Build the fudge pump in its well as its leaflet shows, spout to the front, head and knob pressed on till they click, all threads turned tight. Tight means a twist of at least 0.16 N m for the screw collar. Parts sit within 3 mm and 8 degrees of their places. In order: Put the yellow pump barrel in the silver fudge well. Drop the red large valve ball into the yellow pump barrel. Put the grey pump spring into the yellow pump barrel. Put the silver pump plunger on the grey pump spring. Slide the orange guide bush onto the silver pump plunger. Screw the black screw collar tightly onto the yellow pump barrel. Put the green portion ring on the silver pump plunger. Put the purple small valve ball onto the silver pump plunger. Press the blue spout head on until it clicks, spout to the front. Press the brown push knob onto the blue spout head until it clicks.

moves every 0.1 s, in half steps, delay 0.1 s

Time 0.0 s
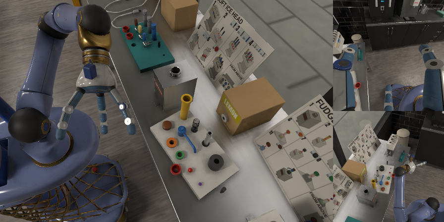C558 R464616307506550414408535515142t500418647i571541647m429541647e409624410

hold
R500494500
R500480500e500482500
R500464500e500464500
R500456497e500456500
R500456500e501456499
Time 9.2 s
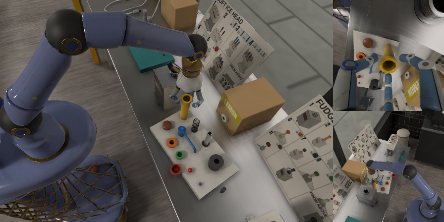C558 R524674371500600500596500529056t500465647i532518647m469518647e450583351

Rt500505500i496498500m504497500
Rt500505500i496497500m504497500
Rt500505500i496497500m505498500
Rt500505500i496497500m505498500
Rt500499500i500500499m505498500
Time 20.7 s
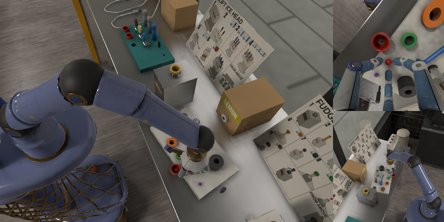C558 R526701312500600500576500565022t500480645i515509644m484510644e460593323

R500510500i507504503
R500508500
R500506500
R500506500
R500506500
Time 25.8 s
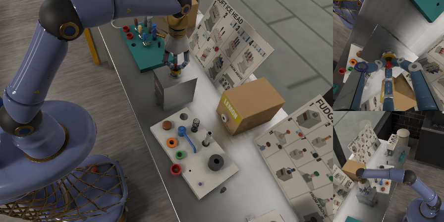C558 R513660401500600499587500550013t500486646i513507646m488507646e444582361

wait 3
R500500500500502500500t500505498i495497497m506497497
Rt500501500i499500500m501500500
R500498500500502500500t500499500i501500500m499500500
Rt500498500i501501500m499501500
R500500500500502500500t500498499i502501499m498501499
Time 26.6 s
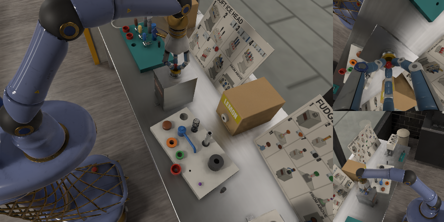C558 R513660401500600499587500549016t500485647i514508647m487508647e444582361

Rt500497500i502501500m498501500
R500500500500502500500t500492500i507504500m493504500
R499498499t500487500i511506500m489506500
R499488499500498500500i509505500
R503476494500496500500
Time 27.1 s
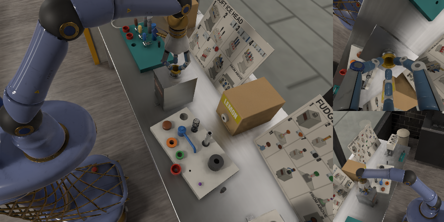C558 R513660401500600499588500547026t500479647i518510646m483510647e444582361

R516478468t500498500
R527488440i501501500
R536514421
R539538415
R537552414
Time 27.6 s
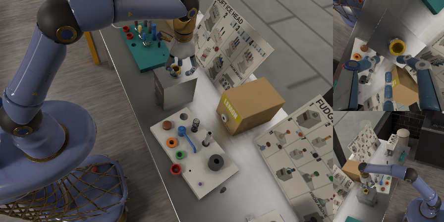C558 R518657389500600500587500549044t500470646i526515646m475515646e446581356

R537556417500502500500
R536560418
R536560421
R532560428
R528554436501502499500
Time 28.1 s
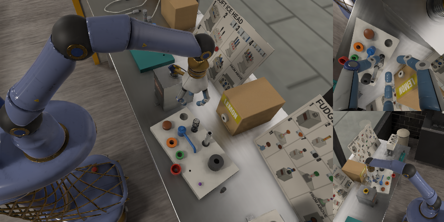C558 R528672368499600500588501548044t500470646i526515646m475515646e454586348

R520538453
R512524473
R505512489
hold
hold
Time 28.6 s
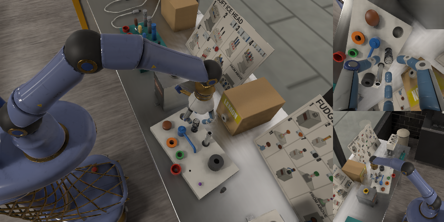C558 R533683355500600501588500547044t500470646i526515646m475515646e459591344

hold
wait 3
R500506500
R500516500
R500524500497500500500
R499528499
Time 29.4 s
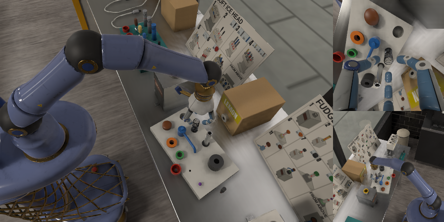C558 R533685355500600501588500547044t500470646i526515646m475515646e459591344

R499522501500500500500
R499514499
hold
R500500500
hold
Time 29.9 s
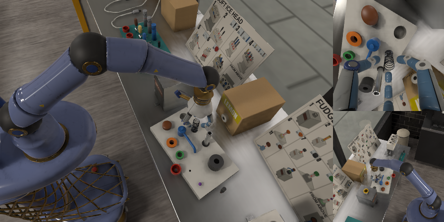C558 R533690355500600500588500547044t500470646i526515646m475515646e461593344

hold
Rt500505500i496498500m504498500
hold
Rt500505500i496498500
Rt500505500i496498500m504498500
Rt500505500i496498500m504498500
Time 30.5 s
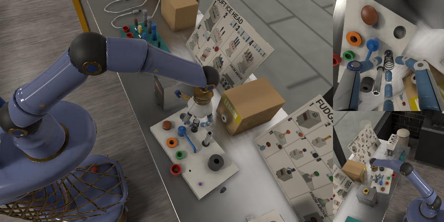C558 R533690355500600500588500547036t500475646i523513646m478513646e461593344

Rt500505500i496498500m504498500
Rt500505500i496498500m504498500
Rt500505500i496498500m504498500
Rt500505500i496497500m504497500
Rt500501499i498498499m502498499
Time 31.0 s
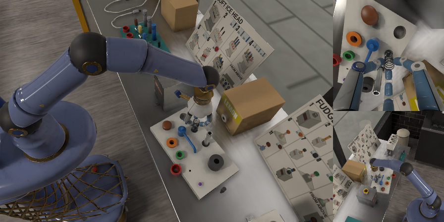C558 R533690355500600500588500547024t500481647i518511647m482511647e461593344

Rt500504497i494496496m506496496
Rt500508496i490494494m510494494
R500494500t500509496i489494495m510494495
R500482500i490495496
R500468500
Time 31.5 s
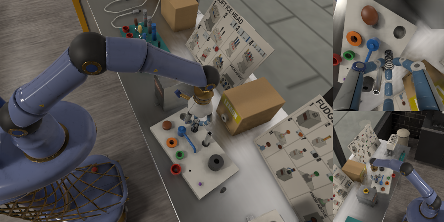C558 R533689355500600500588500547021t500482646i517510646m484510646e461593344

R499454501
R496440510i490495495
R492424520
R487416531
R481416543
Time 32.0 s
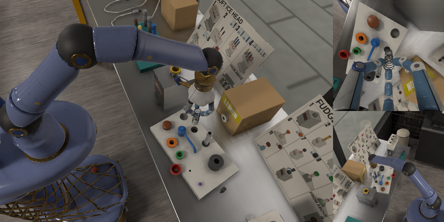C558 R532672358500600500588500547021t500483646i517510646m484510646e456588345

R480418553500498500500
R479422557
R476428563
R475432567
R472438570500498503500
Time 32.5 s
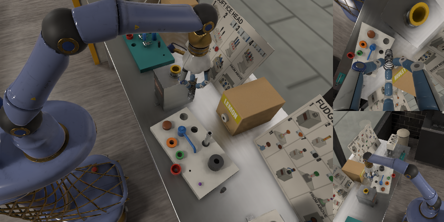C558 R526650374501600500588499548021t500483646i517510646m484510646e449582350

R471446574
R471458577
R471472574
R475486562
R483498541
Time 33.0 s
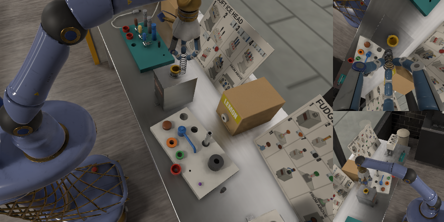C558 R518639394500600499587500549021t500483646i517510646m484510646e446582358

R491502521
hold
hold
hold
hold
